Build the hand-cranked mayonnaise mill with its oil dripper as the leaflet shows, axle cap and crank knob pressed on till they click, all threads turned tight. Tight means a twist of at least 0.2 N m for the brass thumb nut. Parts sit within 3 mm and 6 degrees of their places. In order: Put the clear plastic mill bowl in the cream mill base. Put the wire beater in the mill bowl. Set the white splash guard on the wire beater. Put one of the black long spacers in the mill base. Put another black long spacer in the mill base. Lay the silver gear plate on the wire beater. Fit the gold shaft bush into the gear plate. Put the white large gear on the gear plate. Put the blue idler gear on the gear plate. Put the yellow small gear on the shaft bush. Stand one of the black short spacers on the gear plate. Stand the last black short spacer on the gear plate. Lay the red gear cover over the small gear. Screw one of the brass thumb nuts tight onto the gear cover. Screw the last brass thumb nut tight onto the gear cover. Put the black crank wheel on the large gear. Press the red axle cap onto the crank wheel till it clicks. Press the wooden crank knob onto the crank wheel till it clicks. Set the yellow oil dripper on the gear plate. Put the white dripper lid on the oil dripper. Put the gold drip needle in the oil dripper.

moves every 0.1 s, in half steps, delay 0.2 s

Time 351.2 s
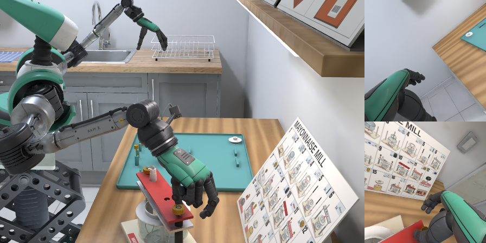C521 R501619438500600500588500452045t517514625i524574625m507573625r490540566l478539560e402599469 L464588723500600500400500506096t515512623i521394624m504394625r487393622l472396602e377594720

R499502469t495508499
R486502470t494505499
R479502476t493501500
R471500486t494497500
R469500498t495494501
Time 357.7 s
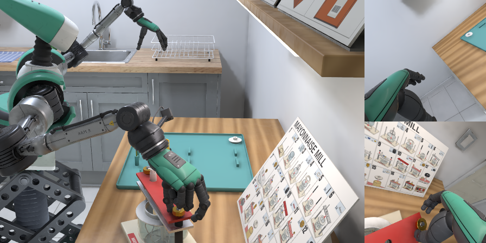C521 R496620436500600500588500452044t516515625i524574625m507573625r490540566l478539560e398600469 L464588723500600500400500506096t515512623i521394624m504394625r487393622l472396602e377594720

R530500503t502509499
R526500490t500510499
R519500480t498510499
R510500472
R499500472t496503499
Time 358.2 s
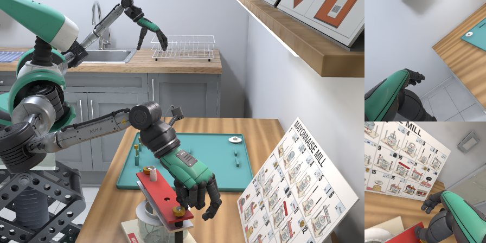C521 R502620437500600500588501452037t519522624i524574625m507573625r490540566l478539560e403599469 L464588723500600500400500506096t515512623i521394624m504394625r487393622l472396602e377594720

R489500475t496500500
R480500481t496497500
R474502489t496495501
R472502498t498493501e478514496
R472502511t499491501
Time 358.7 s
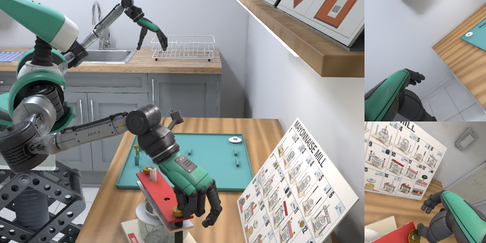C521 R501620431500600500588500452031t515528623i524574625m507573625r490540566l478539560e405598469 L464588723500600500400500506096t515512623i521394624m504394625r487393622l472396602e377594720

R478500520t500488502
R487500528t502489502
R500498533t504491501
R513500529t506494501
R521500524t507498500
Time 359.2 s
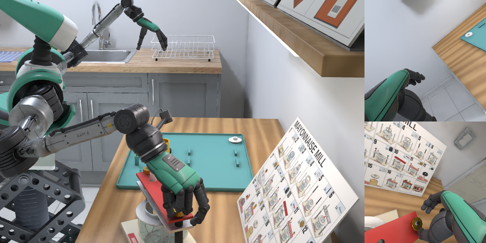C521 R496620434500600500588500452040t510519624i524574625m507573625r490540566l478539560e399601469 L464588722500600500400500506096t515512623i521394624m504394625r487393622l472396602e377594720

R528500513t505502500
R528500502t504506500
R523500490t502506500
R518500481t500508500
R510500475t498507499
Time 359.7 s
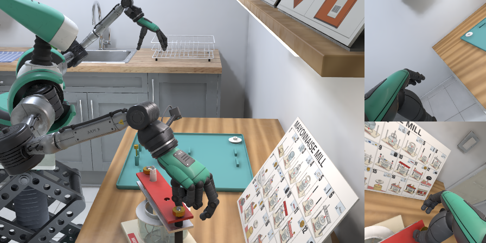C521 R501620437500600500588500452044t518514625i524574625m507573625r490540566l478539560e402599469 L464588723500600500400500506096t515512623i521394624m504394625r487393622l472396602e377594720

R500500470t495507499
R489500472t493506499
R479502476t492502500
R471502486t493498500
R468502497t493494501
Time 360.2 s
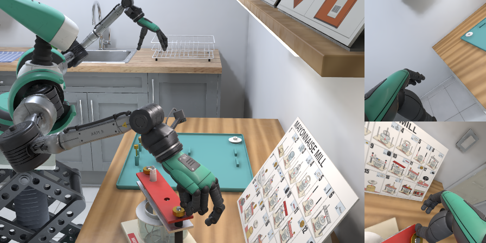C521 R503620432500600500588500452032t520527624i524574625m507573625r490540566l478539560e406598470 L464588723500600500400500506096t515512623i521394624m504394625r487393622l472396602e377594720

R471500510t496491501
R478500520t499489501
R487498528t501489501
R497498530t504491501
R502498520t506495501
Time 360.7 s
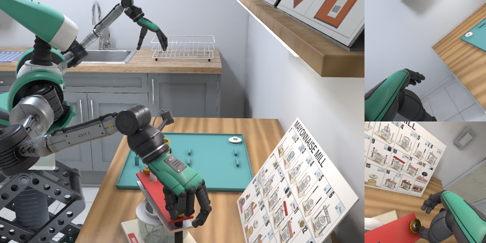C521 R496620432500600500588500452034t509525623i524574625m507573625r490540566l478539560e400600469 L464588722500600500400500506096t515512623i521394624m504394625r487393622l472396602e377594720

Rt507499501
Rt505502500
Rt504504500
R499500501t502502500i500498500m500498500
R488500508t501506499i500499500
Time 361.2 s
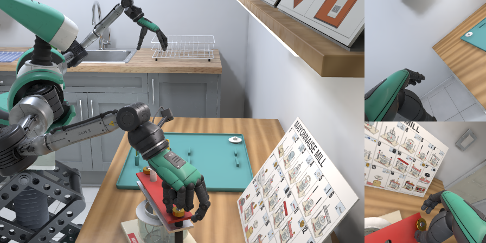C521 R496620436500600500588500452045t514514625i524574625m507573625r490540566l478539560e398600469 L464588723500600500400500506096t515512623i521394624m504394625r487393622l472396602e377594720

R479500513500496500500t501512499i500496500m499495499r500500498l501501498
R482500510500468500500t501518497i499493499m499493498r500500497e484514501
R490498504500438500500t501517497i499491499m500492498r500500497l501501497e504512502
R497500497500422500500t499497501i500502500m500503501r500500502l500500502e523506501
R500500497500420500500t498492502i501505501r500500502l500500502
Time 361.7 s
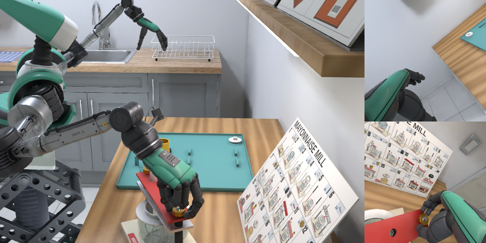C521 R493620438500600500594500466024t516528623i523568625m506567624r490540564l479540558e395601469 L464588723500600500400500506096t515512623i521394624m504394625r487393622l472396602e377594720

R501500499500418500500t498490502i501505501m500506502r500500502
R501498499499424499500t499495500m500502500r500500501l500500501
R500500500499450499500t499497500
R500500500t499500500
Rt500501500
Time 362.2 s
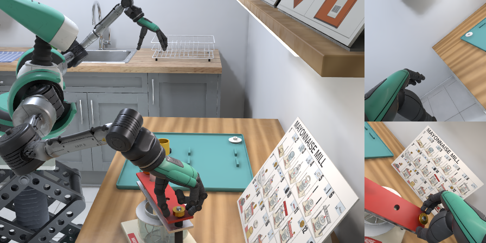C521 R493620438500600501596500528036t515521625i524571626m506572626r490540566l479540559e405600470 L464588723500600500400500506096t515512623i521394624m504394625r487393622l472396602e377594720

hold
R500498500500500500500t501501500
Rt500505500i500494500m500496500
R500500500500504500500t500505500
R499500499500506500500t500505500i500494500m500496500
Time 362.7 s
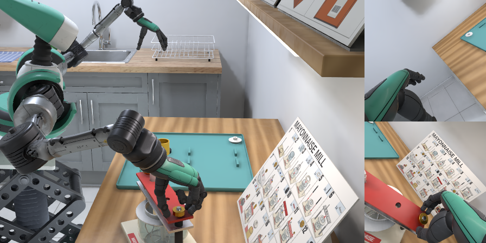C521 R493620438500600500593500536035t515522624i524571626m506571625r490540566l479539560e407599470 L464588723500600500400500506096t515512623i521394624m504394625r487393622l472396602e377594720

R499500499500506500500t500505500i500493500m500496500
R500500500500506500500t500505500i500494500m500496500
R500500500500506500500t500502500i499498499m500496500
R500500500500512500500t501500500m500496500
R500500500500522500500m500495500
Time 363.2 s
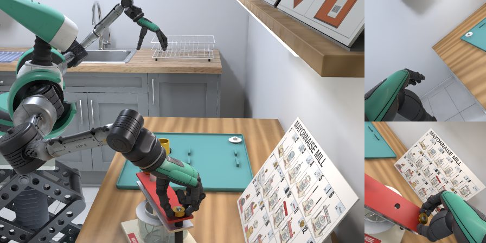C521 R493620438500600500595500533022t515527625i524563626m506565625r490540566l479539560e406599470 L464588723500600500400500506096t515512623i521394624m504394625r487393622l472396602e377594720

R499500501500530500500t502513496i499492498m500496498r500500499l500500499
R497500500500532500500t503527491i498486496m500491495r500500497l500500497
R497500500500534500500t504533487i498484495m499488493
R500498500500534500500t504528490i498486496m499488495r500500497l501500497
R501498499501534499500t504524492i498488496m499488495r500500497l501501498e483510499
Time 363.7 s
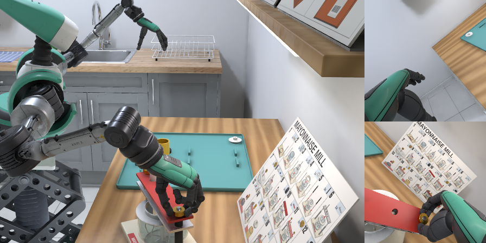C521 R493620438500600500599500511018t514529624i524562625m506563625r490540564l478540558e401600469 L464588723500600500400500506096t515512623i521394624m504394625r487393622l472396602e377594720

R500498497501534499500m500488495r500500497l501501498
R499500499500534500500t506528489i498487495m500487494r500500497l500500498
R499500499500534500500t507531487i497486494m500485493r500500497l500500498
R499498499500534500500t508534485i497485494m499483492l500500498
R499498499500534500500r500501498l500501498
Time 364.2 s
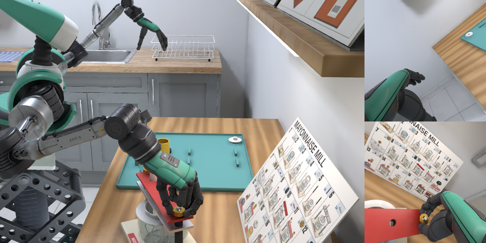C521 R493620438500600500598500481017t512530624i525560625m507564625r490540560l479540554e397602469 L464588723500600500400500506096t515512623i521394624m504394625r487393622l472396602e377594720

R499498499500534500500t509534485l500501498
R499498499500534500500r500501498
R499498499500528500500
R499498499500516500500
Rt511533486i496485494m499482491r499502499l500501499
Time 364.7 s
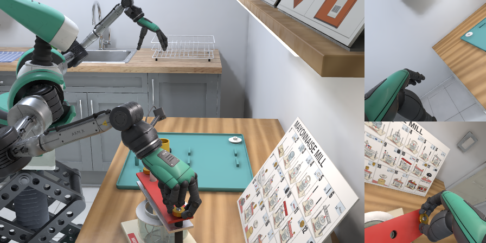C521 R493620438500600500588500453016t511531624i525560625m506564625r491541557l478541552e394601469 L464588723500600500400500506096t515512623i521394624m504394625r487393622l472396602e377594720

hold
hold
R500498497500512500500
R500498497500524500500t512533486i495484494m500483492
R499498499500530500500
R499500499501530501500e513498499
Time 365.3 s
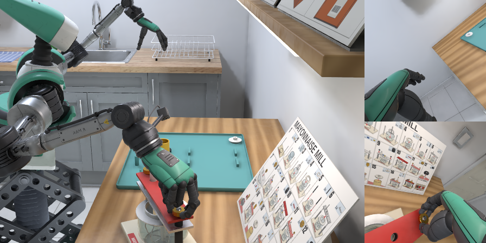C521 R493620438501600500586500448015t511531624i525560625m505563625r490543556l478542551e394601469 L464588723500600500400500506096t515512623i521394624m504394625r487393622l472396602e377594720

R500500497501530501500
R500500497499530501500
R499500499499530501500t512533485i497483493
R497500497501528501500
R497500497501520501500
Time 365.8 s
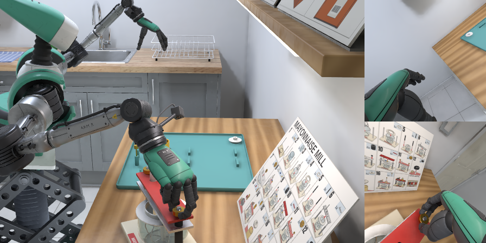C521 R493620438501600500568500427016t512531624i524560625m505563625r490543556l478542551e396600469 L464588723500600500400500506096t515512623i521394624m504394625r487393622l472396602e377594720

hold
hold
hold
R497500497500512500500t513533485
R497500497500524500500
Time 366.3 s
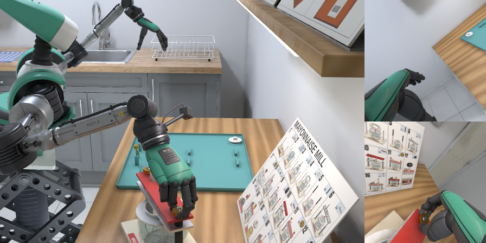C521 R493620438500600500558500419015t512531624i525559625m505563625r490543556l478542551e398599469 L464588723500600500400500506096t515512623i521394624m504394625r487393622l472396602e377594720

R497500497500530500500
R497500497501532501500
R497500497501532501500
R497500497501532501500t515533485i495484493m500482491
R497500497501532501500
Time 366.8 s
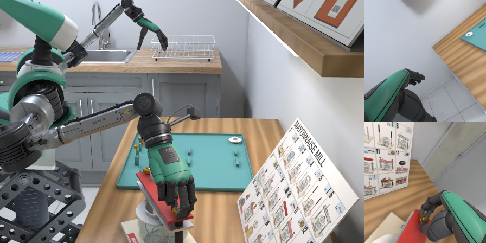C521 R493620438501600500545500411015t512531624i525559625m505563625r490543556l478542551e401598469 L464588723500600500400500506096t515512623i521394624m504394625r487393622l472396602e377594720

R496500496500530503500
R495500497499520501500
R495500497
Rt511534484i496483493m501479490
Rt493520490m501483493
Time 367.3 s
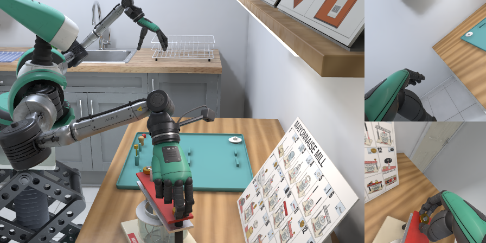C521 R494620438501600500521500402015t515532624i524559625m504564625r490543556l478542551e406597470 L464588723500600500400500506096t515512623i521394624m504394625r487393622l472396602e377594720

Rt494512495i498486495m500487495
R492498510501500501500t492502500i500492497m499495498r500499502l501499502
Rt491483506i501505500m500506501r500498507l501499503
Rt490470508i501513501m501513502r500498506l501498507
Rt489466508i501513501m501514502r500499507l500499504
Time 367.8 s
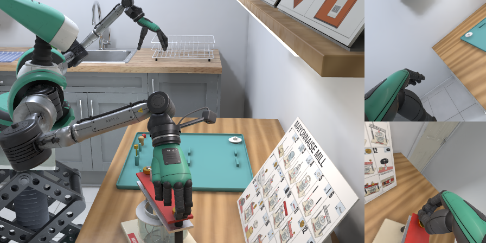C521 R494620436501600499519499402000t529553617i522557625m506557623r490543556l478542551e406597470 L465588722500600500400500506096t515512623i521394624m504394625r487393622l472396602e377594720

Rt487461508
R491500511t484458507m500503500r500500502l500500502
Rt481455507r500500502
Rt479453505
Rt482477500l500499501
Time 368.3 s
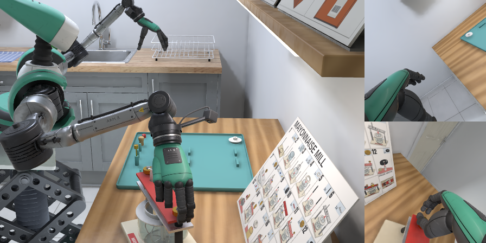C521 R494620436501600499519499402011t529546617i524570625m507572626r490540565l478540557e407596470 L465588722500600500400500506096t515512623i521394624m504394625r487393622l472396602e377594720

Rt500510500
Rt506520501
Rt508518500l501500501
hold
R499500501500492500500t503506500
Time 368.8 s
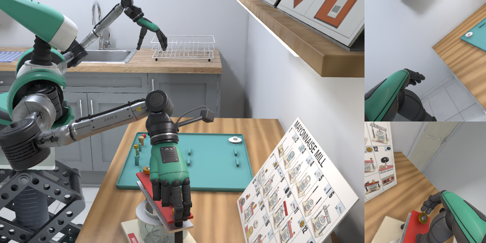C521 R493620438500600500519500402044t511513625i524571625m506572625r490540566l478539559e406597470 L464588723500600500400500506096t515512623i521394624m504394625r487393622l472396602e377594720

R500500500500456500500t501502500e472514496
R500500500500416500500
R497498500500392500500
R496498498499386499500t499499500
R499498499499386499500e479520500
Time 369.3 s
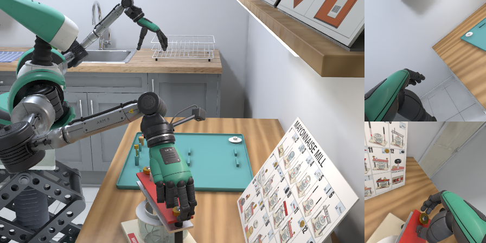C521 R493620438499600500547501412033t516523624i524571625m506572625r490540566l479539560e401599469 L464588723500600500400500506096t515512623i521394624m504394625r487393622l472396602e377594720

R499498499499386499500
R501498499500386497500
R501498499500392497500
R501498499500430497500
R500498500
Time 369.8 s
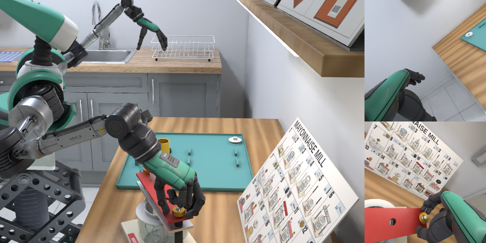C521 R493620438499600500600501492034t515523624i524571625m506572625r490540566l479539560e398601469 L464588723500600500400500506096t515512623i521394624m504394625r487393622l472396602e377594720

R499498501500496500500
R499498501
hold
Rt500502500i500497500m500497500
R500502500500502500500t500504500i500495500m500495500
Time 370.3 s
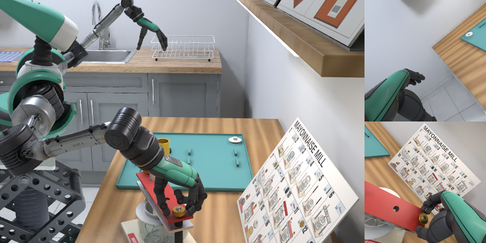C521 R493620438500600500597500523034t515523624i524571625m506572625r490540566l479539560e403600469 L464588723500600500400500506096t515512623i521394624m504394625r487393622l472396602e377594720

R500502500500504500500i500495500m500495500
R499500499500506500500t500504500i500495500m500495500
R500500500500506500500t500504500i500495500m500495500
R500500500500506500500t500504500i500495500m500495500
R500500500500506500500t500499500i500500499m500498500
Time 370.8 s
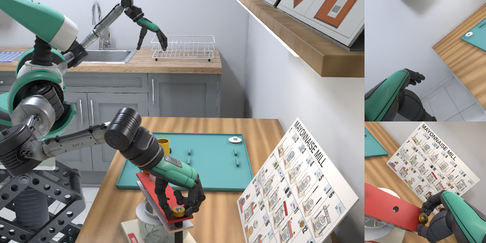C521 R493620438500600500598500520023t515527624i524565626m506565625r490540566l479539560e403600469 L464588723500600500400500506096t515512623i521394624m504394625r487393622l472396602e377594720

R499500499500506500500t501512497i499494498m500495498r500500498l500500499
R497500500500508500500t503525491i498488496m499489495r500500497l500500497
R499500501500516500500t504534486i497483494m499484492
R500500500500524500500r500500497l501500497
R500498500500530500500t504532486i497483493m499483492r500500497
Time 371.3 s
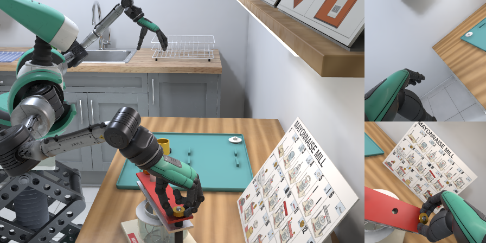C521 R493620438500600500599500515019t515529624i524563625m506563625r490540565l479539558e401600469 L464588723500600500400500506096t515512623i521394624m504394625r487393622l472396602e377594720

R499498499500532500500t504529488i498485495m499485493r500500497l501501498e483506499
R500500497501532499500t505532486i498484494m499483492r500500497l500500498
R500500497501532499500l500500498
R499500496500532500500i498486495r500501497l500500498
R499500496500530500500l500501498
